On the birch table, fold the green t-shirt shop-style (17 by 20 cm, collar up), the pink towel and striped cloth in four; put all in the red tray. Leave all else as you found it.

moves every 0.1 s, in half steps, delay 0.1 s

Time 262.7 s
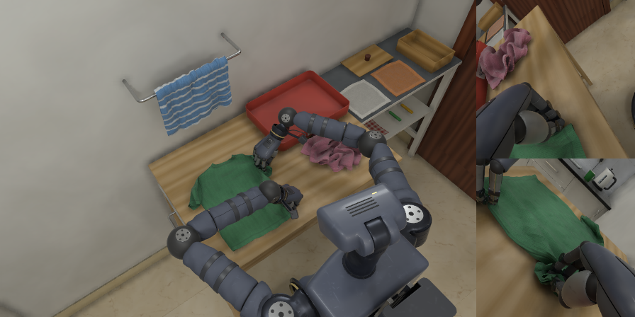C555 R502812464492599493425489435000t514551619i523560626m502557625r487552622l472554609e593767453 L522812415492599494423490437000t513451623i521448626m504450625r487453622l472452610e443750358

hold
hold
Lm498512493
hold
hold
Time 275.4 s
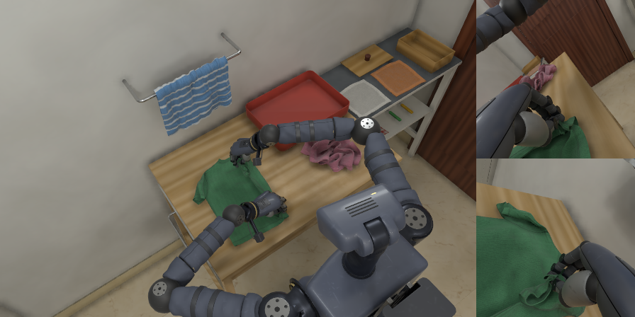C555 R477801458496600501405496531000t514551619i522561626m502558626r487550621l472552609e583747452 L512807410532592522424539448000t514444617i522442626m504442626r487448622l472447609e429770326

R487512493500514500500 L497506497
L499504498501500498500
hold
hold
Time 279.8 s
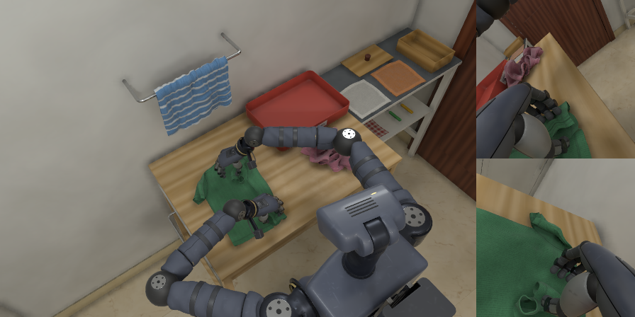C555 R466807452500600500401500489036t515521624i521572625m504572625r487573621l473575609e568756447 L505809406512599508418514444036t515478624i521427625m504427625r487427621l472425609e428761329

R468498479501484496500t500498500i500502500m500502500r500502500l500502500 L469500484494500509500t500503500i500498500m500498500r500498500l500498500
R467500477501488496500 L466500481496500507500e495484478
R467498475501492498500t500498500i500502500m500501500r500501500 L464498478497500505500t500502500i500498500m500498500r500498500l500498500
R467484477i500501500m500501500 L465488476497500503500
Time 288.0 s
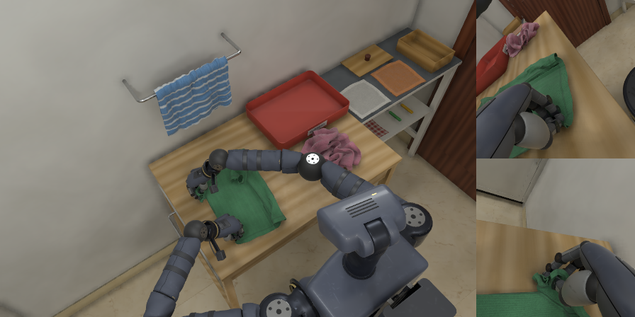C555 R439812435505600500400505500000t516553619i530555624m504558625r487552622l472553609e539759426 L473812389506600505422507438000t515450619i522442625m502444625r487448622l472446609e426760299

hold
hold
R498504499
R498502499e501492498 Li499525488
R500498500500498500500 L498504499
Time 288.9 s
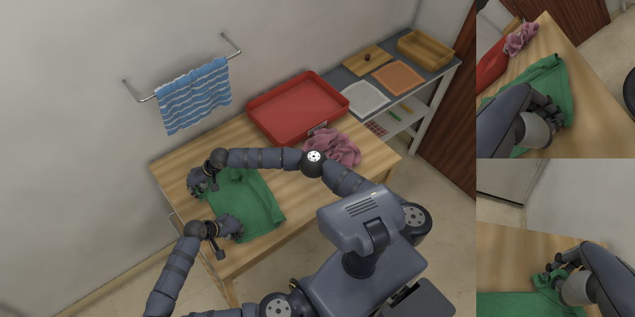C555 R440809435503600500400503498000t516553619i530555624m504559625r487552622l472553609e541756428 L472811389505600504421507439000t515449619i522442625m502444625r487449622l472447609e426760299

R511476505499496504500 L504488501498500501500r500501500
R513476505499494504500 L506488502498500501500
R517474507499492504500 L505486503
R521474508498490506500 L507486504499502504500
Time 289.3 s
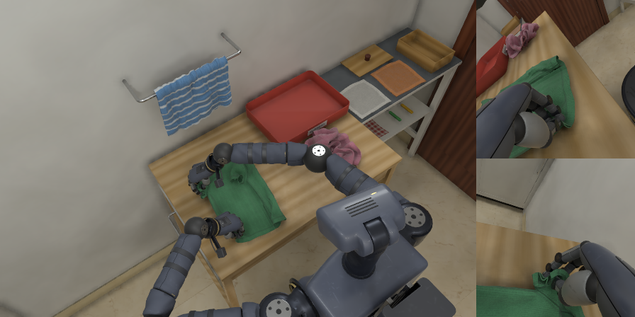C555 R442804436500600500400500494000t516553619i530555624m504559625r487552622l472553609e545754432 L473809389504600503421505439000t515448619i523442626m502444625r487449622l472448609e426759300

R522474510498490508500 L509488504497502503500
R529474516499488510500 L513488505497502505500
R534474519499486512500 L514488508497502505500
R542478521497484512500 L518488511497502505500
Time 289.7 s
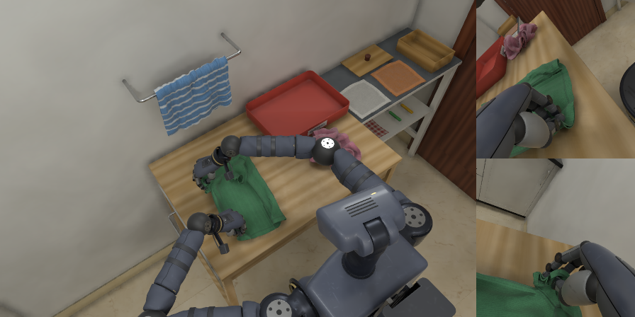C555 R449798439492600499402492483000t516553619i530555624m504559625r487552622l472553609e554754439 L476806390500600501420501440000t514447619i523442626m502444625r487450622l472448609e426758304

R547480525497484512500e557506536 L519490513494502507500e497484534
R549484527496484514500e559510536 L522492512494500507500
R549490527496484514500 L522496512494500507500
R545500524495484511500 L520500511496500507500
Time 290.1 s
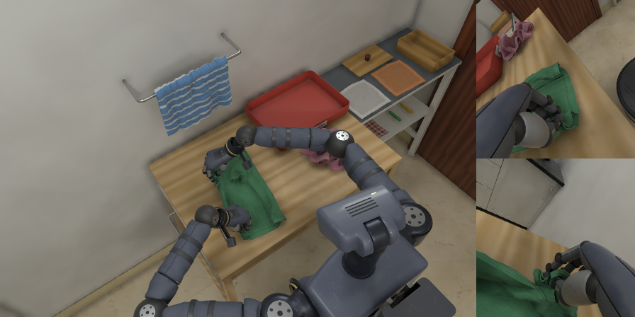C555 R459795445482598496406482472000t516553619i530555624m504559626r487551622l472553609e566757447 L480804393495600497419494441000t514447619i523442625m502444625r487450622l472448609e426755311

R541504523496484509500 L516502510497500505500
R538510522496486509500 L514504508497500505500
R536510522496488509500 L513504505497500505500
R532512519496490507500 L513506505497500503500
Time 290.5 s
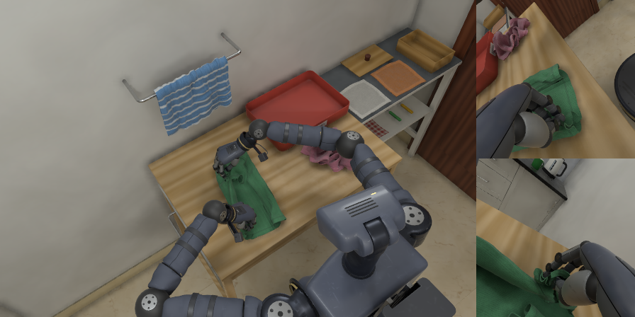C555 R466797448477597491410475465000t516553619i530555624m504559626r487551622l472553609e575763450 L483805394492599494420490441000t514447619i523442625m502443625r487449622l472448609e426754317

R529514516497492505500 L511506505497500503500
R525514515497492505500 L509506504
R521514514498492506500 L507506504499500502500
R520514511499494504500 L507508504498500501500
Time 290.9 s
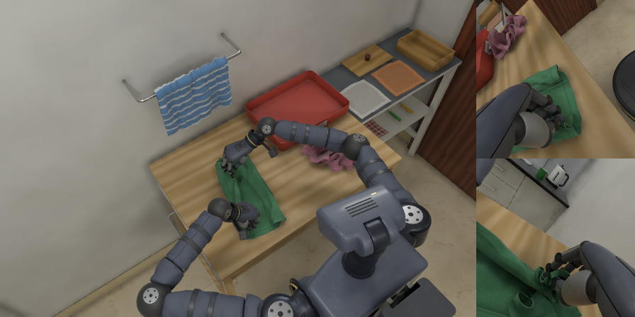C555 R472800452473595488414470459000t516553619i530555624m504559626r487551622l472553609e580768450 L485807395490599493420487441000t514447619i523443625m502443626r487449622l472447609e426754320

R518510509497494503500i489481491 L506506502497500503500
R511508507 L504504501
R503504503
hold
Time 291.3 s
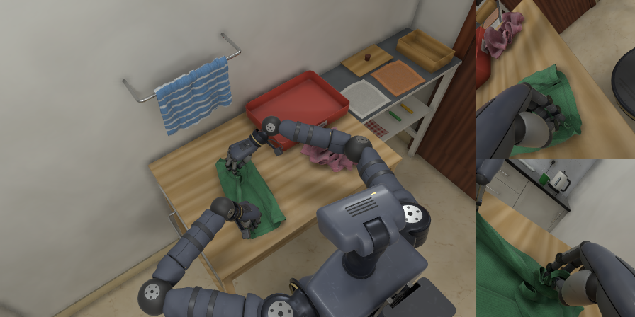C555 R474801453472595486415469458000t515553619i529556625m504559626r487551622l472553609e581771451 L486807396488599492420486442000t514447619i523442625m502443625r487449622l472447609e427754322

Ri491479490
hold
hold
Ri495476489
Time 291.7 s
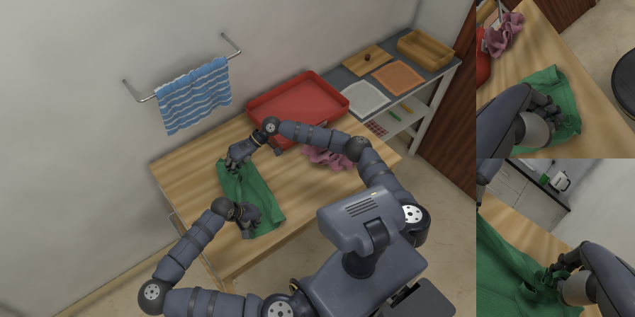C555 R474801453472595486415469458000t511554618i524557625m504561627r487551622l472553609e581771451 L486807396488599492420486442000t514447618i523442625m502443626r487449622l472447609e427754322

Rm501483492
hold
R498502499
R496506501r500499500e494494500 L498502501
R491510502500498500500 L496504501
R489512503 L494504500
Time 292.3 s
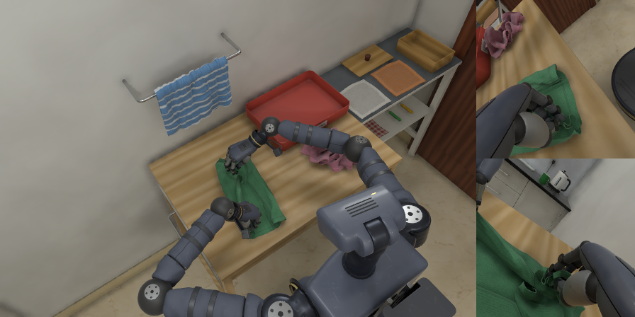C555 R473802453472595486415469458000t511554618i524557626m502561627r487551622l472553609e580770450 L485808396488599492420486441000t514447618i523442625m502443626r487449622l472447609e427754322

R487516503502496501500 L494504500
R487516503 L496506501
R489514503500498500500 L496506501
R491512502
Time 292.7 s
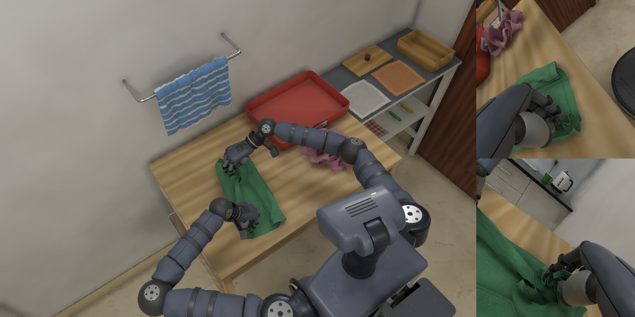C555 R470805454472595486416469456000t511554618i524557626m502561627r487551622l472553609e576772449 L484809396488599492420486442000t514447618i523442625m502443626r487449622l472447609e427755321

R496506501500498500500t508520488i496479491m502485493r500501500l500501500 L498500501t505480488i497521491m502511495r500499500l500499500
Rt506504499i496489496m502490496r500504500l500504500 Lt503496498i498512496m502506497r500496500l500496500e501494502
R500500500t505484505i499500499m502498498r500509500l500507500 Lt502515505i499500499m502498499r500491500l500492500
Rt508480506i502502499m502498497r500509500 L502500501t502520506i500498500m502497499r500491500l501494500
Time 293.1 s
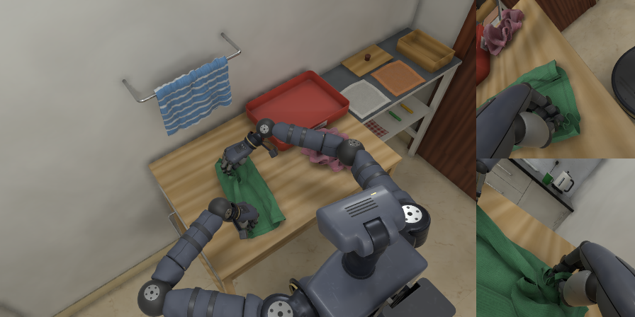C555 R469806454473595486416469455000t510548620i521558625m503562627r487556621l472558609e575772448 L484809396488599492420486441000t513451620i522441626m504441626r487443622l472442609e427754321

Rt508477507m502498497l500506500 Lt502523506i499497499l500494500
Rt506483503i500503500m501500498l500504500 Lt502516503l500496500
Rt501496501i500501501m500501500 Lt500504501i500499500
Rt499500500i500502501m500502501r500502500l500503500 Lt500501500i500498500m500498500r500498500l500497500
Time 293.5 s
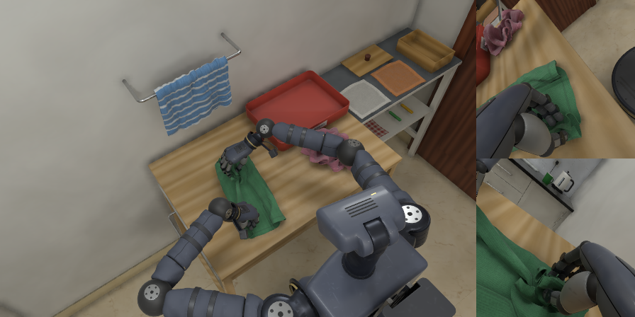C555 R469806454472595486416469455017t517529625i521561625m504560624r487561622l472562609e575772448 L484809396488599492420486441016t516471625i521439625m504440625r487439622l472437609e427754321

Rt498501500i500502500m500503501r500503500l500503500 Li500497500m500497500r500497500l500497500
Rl500503500
hold
Ri500501500r500501500 Lt500501500i500498501m500498500r500498500l500498500
Rt500497500i500504500m500503500r500503500l500503500 Lt500503500i500497500m500497500r500497500l500497500
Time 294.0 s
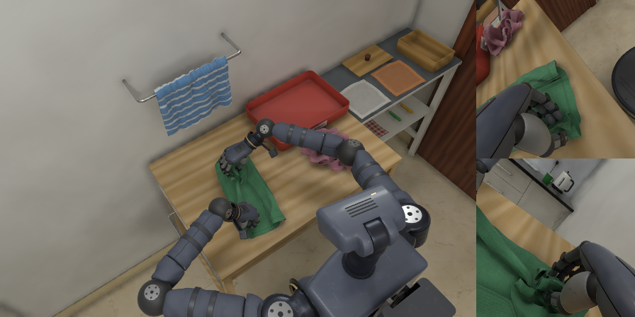C555 R469806454472595486416469455018t515530625i521563625m504563625r487564622l472566609e575772448 L484809396488599492420486441019t515470625i521436625m504436625r487436622l472434609e427754321

Rr500503500
hold
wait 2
Rm500501500r500501500l500501500 Lt500501500i500499500m500499500r500499500l500498500
R502500501501500498500t500499500 L502498501501500498500
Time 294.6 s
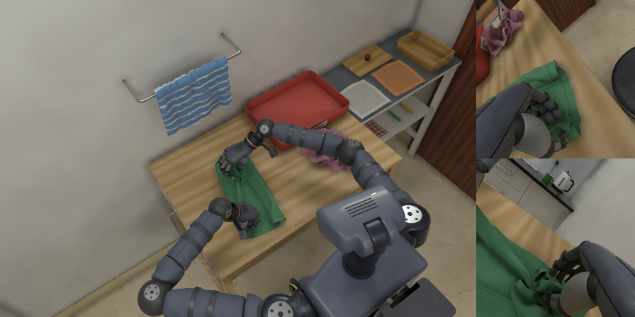C555 R469806454472595486416469455024t515528625i521567625m504566625r487567622l472569609e575772448 L484809396488599492420486441024t515473625i521434625m504434625r487433622l472431609e427754321

R503498503503500495500 L506498502m500498500r500498500
R507498504504500491500t500498500i500501500m500502500r500502500l500502500 L507498504503500497500t500502500i500499500l500499500
R507498504504500491500t500499500m500501500r500501500l500501500 L509498504503500497500i500499500
R509498504504500491500t500497500i500502500m500502500r500502500l500502500 L511496505503500497500t500502500i500498500m500498500r500498500l500498500
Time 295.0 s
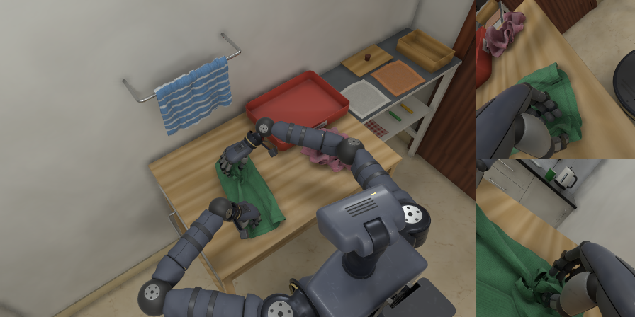C555 R471806455478597488415475454026t515526625i521567625m504568625r487568622l472570609e575770449 L485809397490599493420488441027t515474625i521432625m504432625r487431622l472430609e427755321

R511498505506500491500t500499500i500501500m500501500r500501500l500501500 L513496507503500497500
R514500508506500491500t500497500i500503500m500502500r500502500l500502500 L516496510503500495500t500502500i500498500m500498500r500498500l500498500
R518498511504500491500t500499500i500501500m500501500r500501500l500501500 L518498511503500495500
R522498512504502493500t500497500i500503500m500503500r500503500l500503500 L524498512503500495500t500502500i500498500m500499500r500499500l500498500
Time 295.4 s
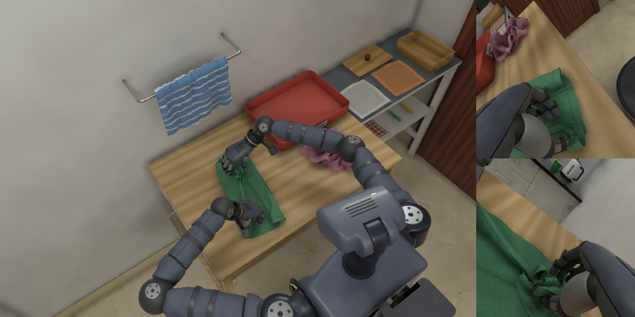C555 R474806457485599492413483454031t515524625i521570625m504570626r487570622l472572609e575767449 L489808399494600495420493441032t515476625i521430625m504430625r487429622l472428609e427755323

R525498515504502493500t500499500i500501500m500501500r500501500l500501500 L529500514505500495500m500499500r500499500
R532500519504504493500t500497500i500503500m500503500r500503500l500503500 L535500517505498495500t500502500i500498500m500498500r500498500
R536498520504508493500t500499500i500501500m500501500r500501500l500501500e530482512 L536498520504496493500l501499500e504498526
R540496521502512494500t500497500i500503500m500503500r500503500l500503500 L532494519504494493500t500502500l501498500
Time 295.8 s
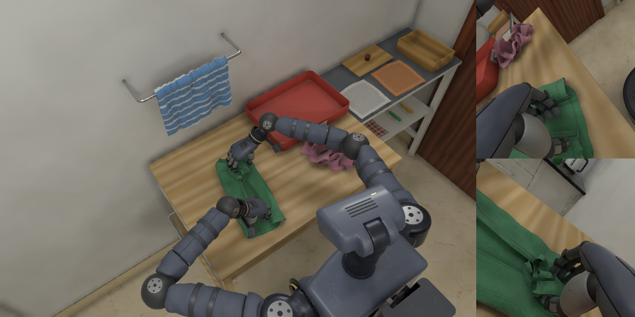C555 R480806460489599495411488456035t515522625i521572625m504572626r487573622l472575609e580765451 L495808403498600498420497440035t515478625i521428625m504428625r487427622l472426609e428756328

R540490523501514496500t500499500i500501500m500501500r501500500l500501500 L522490518505492495500i500499500m500499500r500499500
R538478522501518498500t500497500i500502500m500502500r500502500l500503500 L509474519505488495500t500502500i500498500m500499500r500498500l500498500
R536462522500522500500t500499500r500501500l500501500 L496454524505482495500m500498500
R536452520500526500500t500497500i500502500m500502500r500502500l500502500 L483444525505476495500
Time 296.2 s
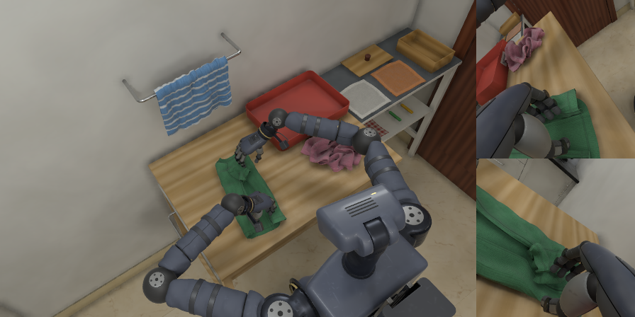C555 R489800465490599497405490471039t515520625i521574625m504574626r487575622l472577609e590762453 L498801408502600502427503431039t515480624i521426625m504426625r487425622l473424609e428754330

R537450518500528500500t500499500i500501500m500501500r500501500l500500499 L477442523505474495500t500502500i500499500r501499500l500499500
R539454516500526500500t500498500i500501500m500501500r500501500l500501500 L468448520505474497500m500499500l500499500
R540460513499524502500r500501500 L459454516505476497500i500499500m500499500r500499500l500498500
R541462511499524502500m500501500l500501500e551472501 L447460513503476497500e494482467
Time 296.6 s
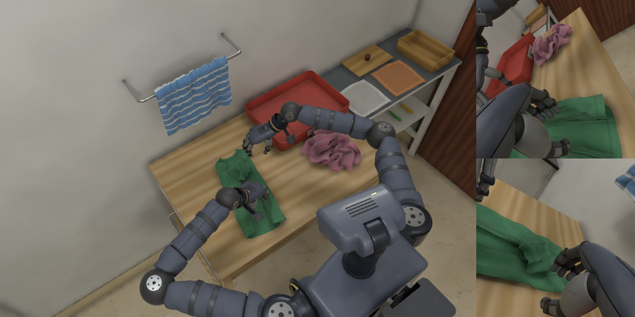C555 R497792468489599499401489487042t515518625i521575625m504575626r487576622l472578609e601756454 L492791412504600506440507420041t514481624i521425625m504425625r488425622l473423609e428750326

R541464509499522502500e552472499 L440464509503476497500i500499500m500499500r500499500e495482464
R537466508499520502500 L434468506505476497500
R536472505500518500500 L433472505504478499500
R534474505500518500500 L433474505504480499500
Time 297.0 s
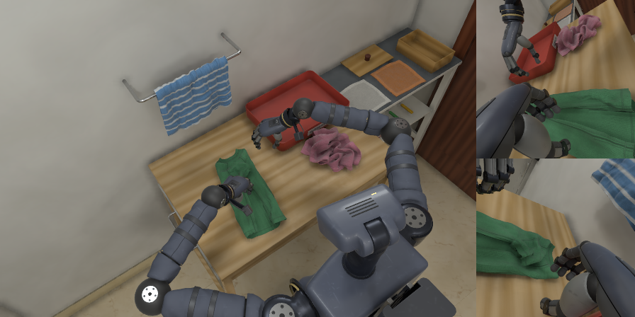C555 R505785470488599501401488503043t515518625i521575625m504576626r487576622l472578609e611751454 L478784414505599510455511411042t514482624i521424625m504424625r488424622l473422609e427748318

R532478504499516502500i500501500r500501500l500501500 L437478502502482499500t501501500r500499500
R528480503499514502500 L442480501502484501500
R524480502499512502500 L446482500502484501500
R524482502500512500500 L446484500502486499500
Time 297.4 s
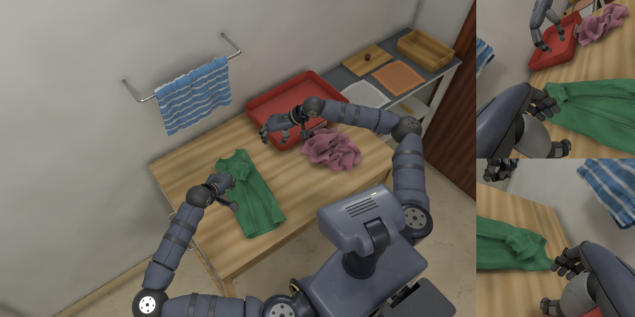C555 R511780471486599502402486514043t515518625i521576625m504576626r487577622l472579609e618749452 L465780414504599512466513407043t515482624i521424625m504424625r488423622l473422609e426747313

R523484500500510500500 L451488499502486499500
R515490500500506500500 L465492499502490501500
R506496500 L485496500
hold
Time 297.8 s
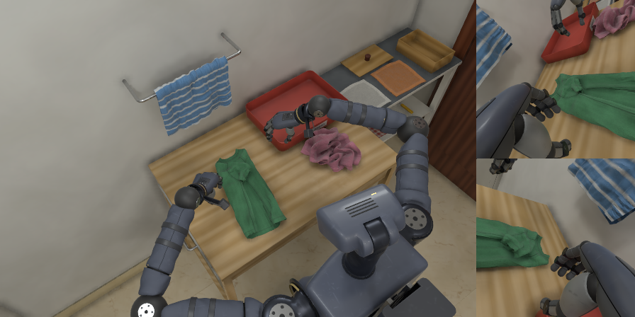C555 R514778471486599503403486518043t515518625i521576625m504576626r487577622l472579609e621748452 L458778414504599514473514405043t515482624i521424625m504424625r488423622l473422609e426748310

hold
R487502503 L499500518500502500500
R473504507500498500500 L499500537498504499500
R466506512501496498500 L499502549498504501500e504490549
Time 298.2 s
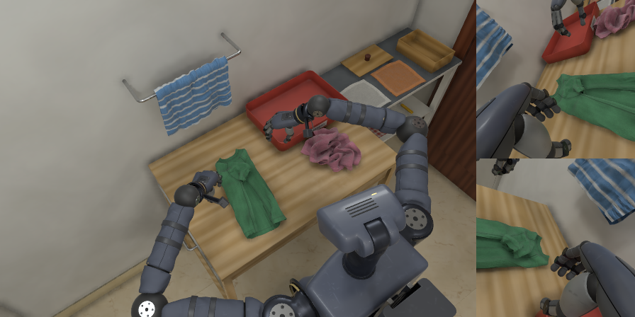C555 R512778471487599503403486518043t515518625i521576625m504576626r487577622l472579609e619749452 L458778418504599513472514405043t515482624i521424625m504424625r488423622l473422609e426748314

R464508511501496498500r500499500 L498504553498504501500e506490549
R460508510501496498500 L497504557499504502500e508496556
R456510511499496498500 L496508561498504499500e511500561
R451514514499494498500 L496512569498506499500
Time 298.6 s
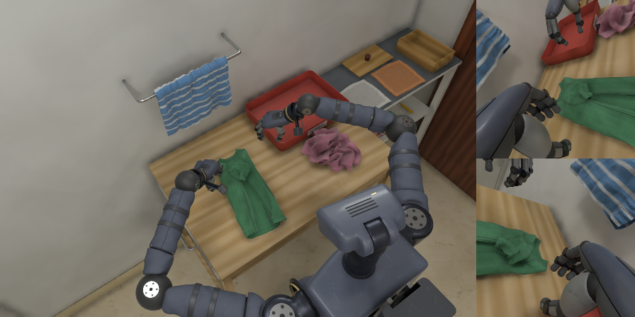C555 R503780474488599502402488515043t515518625i521576625m504576626r487576622l472579609e609749454 L457779430504599511469512406043t515482624i521424625m504424625r488423622l473422609e428746327

R448520515501494498500i500499500l500499500 L497516576498506501500r500501500
R448524515501494498500e444502500 L498518578499506502500
R449528513501494498500 L497522576499506502500
R451530514501494498500 L496528571499506502500
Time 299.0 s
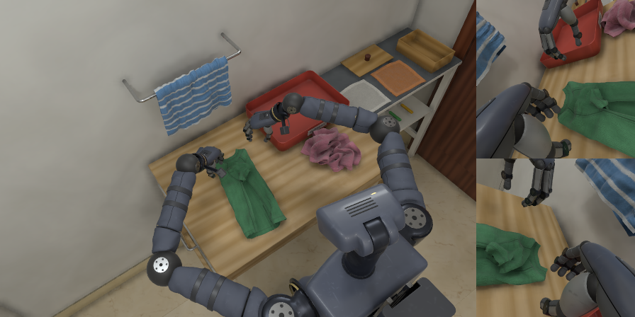C555 R491786478490600501401490509043t515518625i521575625m504576626r487576622l472578609e597750454 L457784448503600509463510407043t515482624i521424625m504424625r488424622l473422609e434748343

R454536511 L497534567499506502500
R462538511500496500500 L497538559500504500500
R473540507 L498538547500504500500
R484538504 L498538532
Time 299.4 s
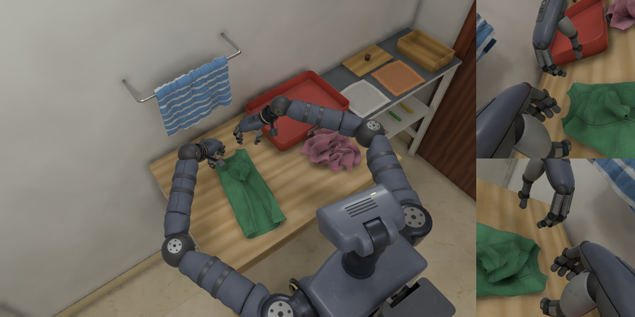C555 R484794480491600500401491507043t515518625i521575625m504576626r487576622l472578609e587754453 L456792460504600508460509409043t515482624i521424625m504424625r488424622l473422609e440753356

R491538502 L499540520499502502500
R496540501 L499538510e506514510
R500540500 L501540504e502512501
R500538500 L499540502
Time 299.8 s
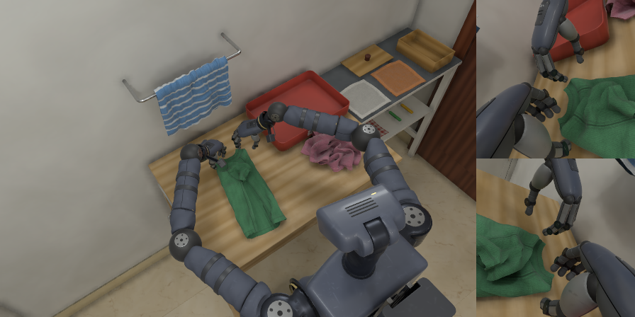C555 R483802480491600501401491507043t515518625i521575625m504576626r487576622l472578609e586759453 L456799462503600508460508409043t515482624i521424625m504424625r488424622l473422609e443757359

R500538500 L500542500
R500536500 L501542498
R500530500 L501540498
R500526500 L500536500
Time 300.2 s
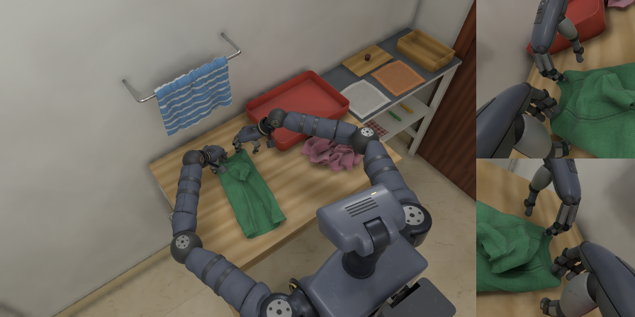C555 R483809480491600501401491507043t515518625i521575625m504576626r487576622l472578609e586763453 L456808462503600508460508409043t515482624i521424625m504424625r488424622l473422609e443761358

R501524498 L500530500
L500518500
R502508501501498498500 Lt500499500
Rt501500500
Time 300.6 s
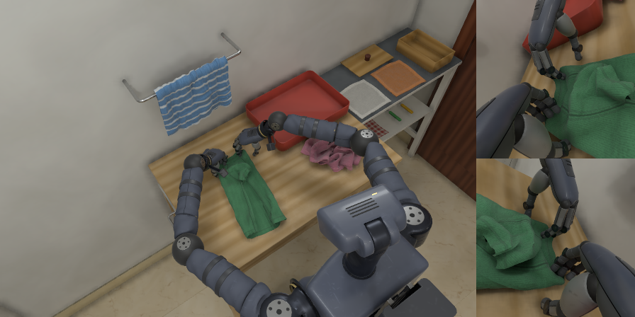C555 R483811480491600501401491506042t515519624i521575625m504576626r487576622l472578609e585764452 L456811462503600508460509409043t515482624i521424625m504424625r488424622l473422609e443763359

Rt501500500m500499500r500496500l500496500 Lt500497500i500503500m500503500r500503500l500503500
Rt501508499i500496499m500497499r500494500l500494500 Lt501485497i500507499m500504499r500506500l500506500
Rt502519496i499490498m500494498 Lt502470492i499515497m500508498
R498508501t503530492i499485497m500492498r500497500l500497500 Lt504463487i499519495m500510497r500505500l500505500
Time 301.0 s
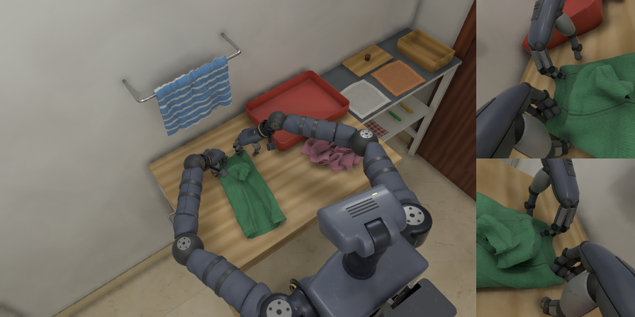C555 R483812480492600501401492506025t516530623i521569624m504572624r488571622l472573609e585764452 L456812462503600508460508409015t516462620i521434623m504430624r488429622l472427609e443764359

Ri499487497m500492498r500497500l500497500 Lt502479493i500513497r500505500l500505500
Rt498485503i500507502m500502501r500503500l500503500 L500500500t500498501i500505500m500505500r500506500l500506500
Rt498475506i501513503m500506502 Lt499506504i500502501m500502501r500506500l500506500
Rt498478506i501511503m500503502r500501500l500501500 Lt499507503i500501500m500500501r500503500l500503500
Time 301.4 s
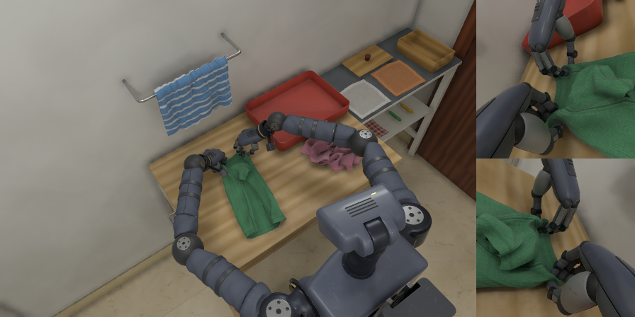C555 R483812480491600501401491506025t516531622i521570625m504571625r487572622l472574609e585764452 L456812462503600508460509409004t517456619i521438624m504436624r488435622l472433609e443764359

Ri501503501 Lt499511504i500497501m500497501r500498500l500498500
Ri500497500 Lt499516503i500493501m500495501r500494500l500494500
Rt499493501 Lt499516503i500492502m500494501r500493500l500493500
Lt499512502i500492502
